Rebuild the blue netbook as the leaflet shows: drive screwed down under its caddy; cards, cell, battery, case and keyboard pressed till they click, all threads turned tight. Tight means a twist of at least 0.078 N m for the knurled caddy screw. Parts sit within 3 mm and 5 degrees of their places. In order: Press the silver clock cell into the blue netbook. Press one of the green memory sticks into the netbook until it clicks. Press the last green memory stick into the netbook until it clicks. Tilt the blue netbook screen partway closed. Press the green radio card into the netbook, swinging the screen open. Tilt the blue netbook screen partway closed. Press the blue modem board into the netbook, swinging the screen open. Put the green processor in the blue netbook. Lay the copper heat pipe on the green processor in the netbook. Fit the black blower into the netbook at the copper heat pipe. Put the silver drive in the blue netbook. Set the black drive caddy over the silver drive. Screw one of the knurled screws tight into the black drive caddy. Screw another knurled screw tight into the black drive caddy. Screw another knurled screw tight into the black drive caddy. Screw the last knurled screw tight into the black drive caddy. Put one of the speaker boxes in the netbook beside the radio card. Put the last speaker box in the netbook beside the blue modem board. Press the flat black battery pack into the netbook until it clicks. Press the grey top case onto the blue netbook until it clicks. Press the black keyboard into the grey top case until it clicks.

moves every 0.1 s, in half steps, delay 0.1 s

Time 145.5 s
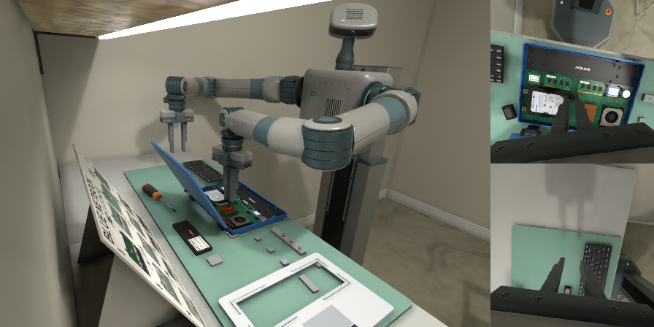C520 R433594533500600500584500554038e457533614 L494609458500600500585500448013e546538392

L503500501501358502500
L504500501501368502500e503518501
L504500499500406500500
hold
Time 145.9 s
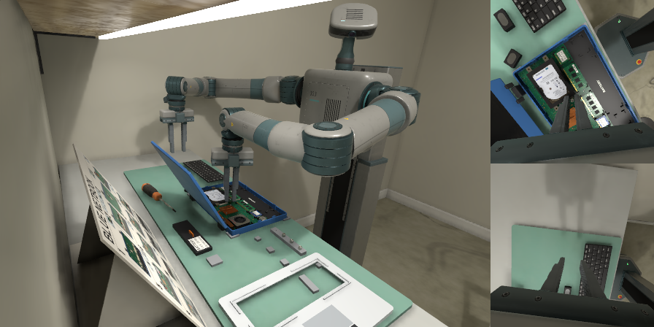C520 R433594533500600500584500554038e457533614 L494610459500600500596500527013e547541392

L502498499500484500500
hold
hold
L503498501500548500487
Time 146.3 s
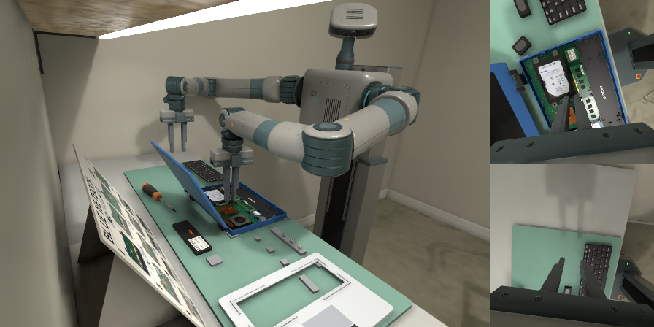C520 R433594533500600500584500554038e457533614 L494610458500600500592500539013e547541392

L502498499500594500500
L502498499500630500500
L502498499500638500500e497480499
L502498499500640500500
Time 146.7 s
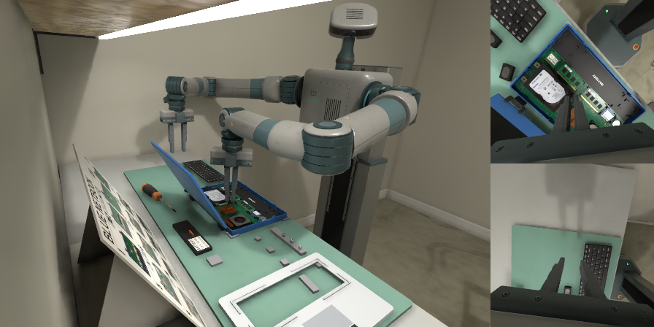C520 R433594533500600500584500554038e457533614 L494610458500600500599500486008e547540392

L502498499500642500500
L504498499500642500500
L504498499500642500500
L504498499500640500500e496482501
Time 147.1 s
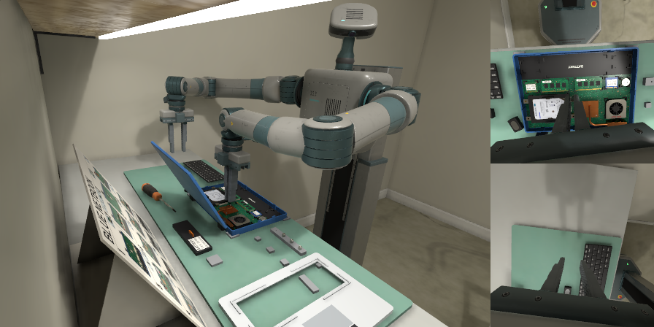C520 R433594533500600500584500554038e457533614 L493610458500600500555500416008e546538392

L504498499500640500500
L504498499500640500500
L504498499498636501500
L504498499498610501500
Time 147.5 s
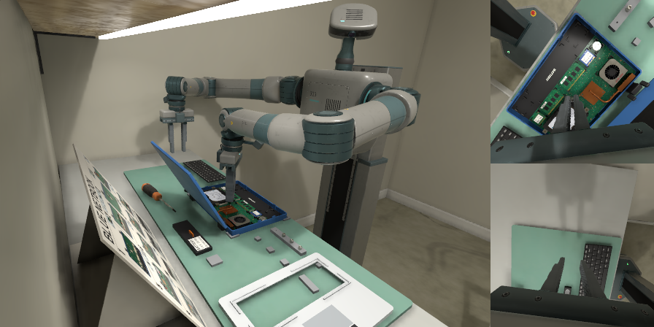C520 R433594533500600500584500554038e457534614 L493610459500600500474500403008e546535392

L504498499498580501500
L504498499500558500500
L504498499500550500500
L504498499500548500500e497494503
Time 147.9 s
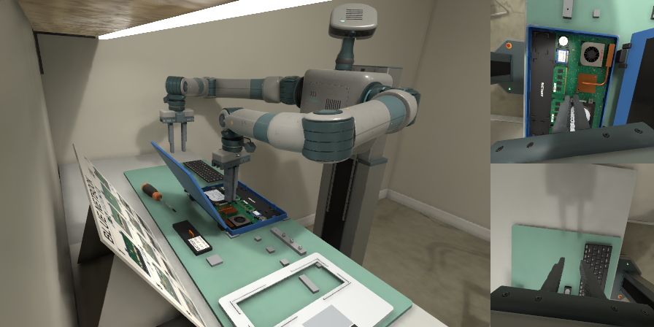C520 R433594533500600500584500554038e457534614 L493610459500600500431500427008e546534392

L504498499498552501500
L504498499498578501500
L504498499498606501500
L504498499500628500500
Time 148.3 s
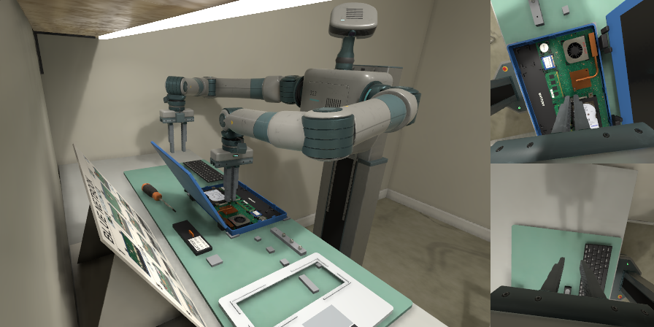C520 R433594533500600500584500554038e457533614 L493610459500600500409500458008e546533392

L504498499500638500500e498488501
L504498499500640500500
L504498499498642501500
L503498497498642501500
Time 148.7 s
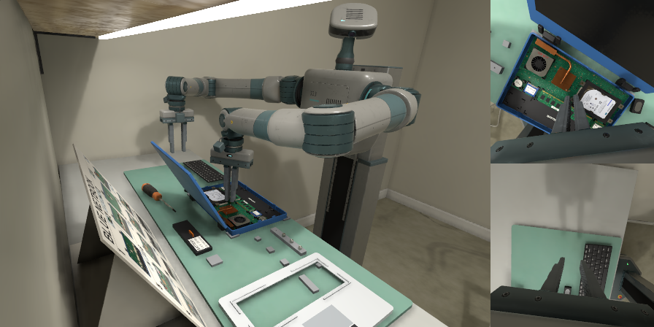C520 R433594533500600500584500554038e457533614 L494610459500600500407500538008e546531392

L503498497498642501500e497490503
L501498497500640500500
L502498499500636500500
L502498499500496500500
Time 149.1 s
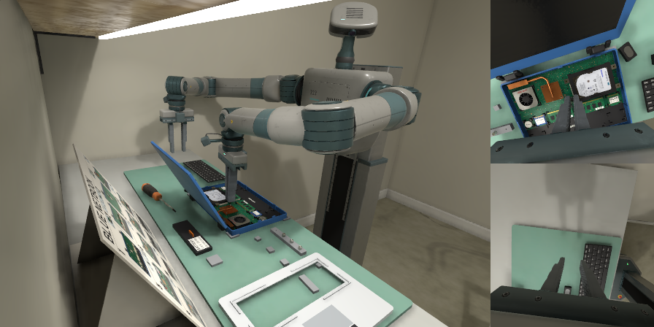C520 R434594533500600500584500554038e457533614 L494610459500600500467500594008e546530392

R502496499
hold
hold
hold
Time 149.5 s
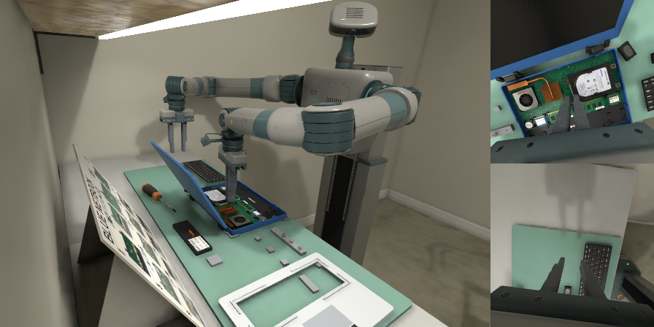C520 R433594533500600500584500554038e457533614 L494610459500600500457500590009e546530392

L504498499500526500500
L504498499500554500500e497492503
L504498499501578502500
L504498499501584502500
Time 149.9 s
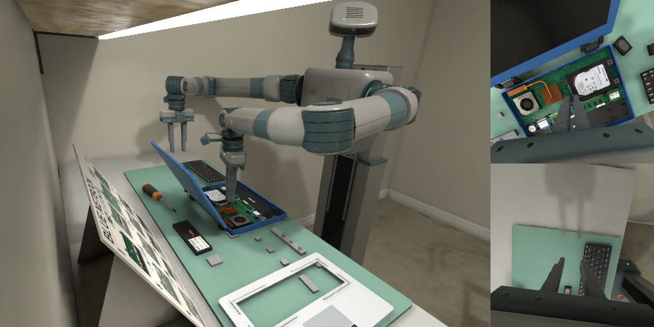C520 R433594533500600500584500554038e457533614 L494610459500600500473500596009e546530392

L504498499500586500500
L502498499498586501500
L502498499498586501500
L502498499500584500500
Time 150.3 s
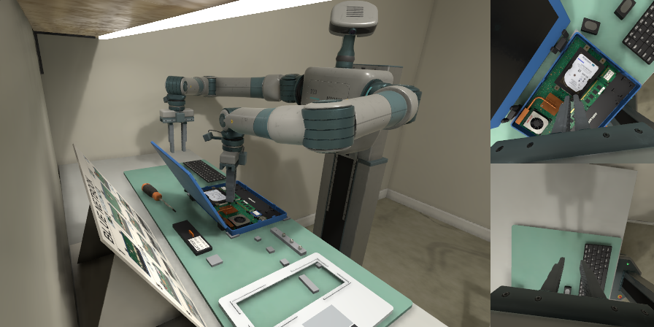C520 R433594533500600500584500554038e457532614 L494610458500600500524500597009e546529392

L504498499500584500500
L502498499500580500500
L502498499500558500500
hold
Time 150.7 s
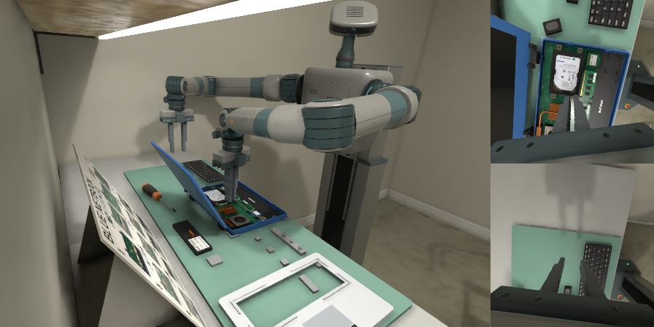C520 R433594533500600500584500554038e457532614 L494610458500600500567500575009e545529392

hold
hold
hold
L502498499500500500510
L502498499500500500503
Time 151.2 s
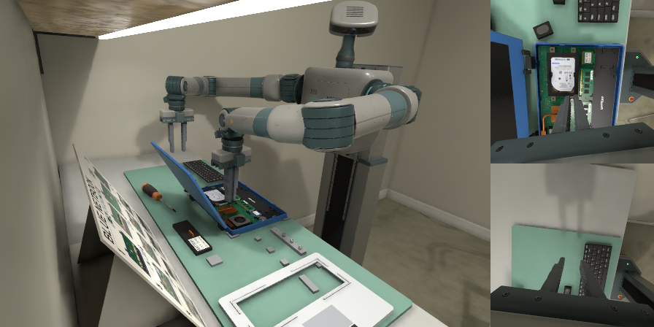C520 R433594533500600500584500554038e457532614 L494610458500600500572500569008e545529392

L504488499
L504470501e499478498
L513458489501490502500e511472490
L530458470501472502500e530468472
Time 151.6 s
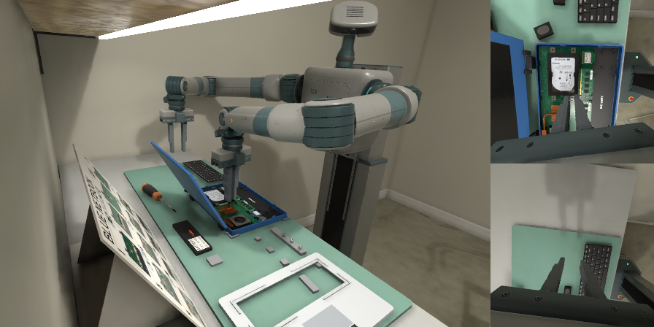C520 R433594533500600500584500554038e457532614 L494608458500600500572500569011e545527392

L554466443500448500500e557480450
L575476418500426500500e585486429
L589486403500412500509e602494423
L595494396500408500500e615498423
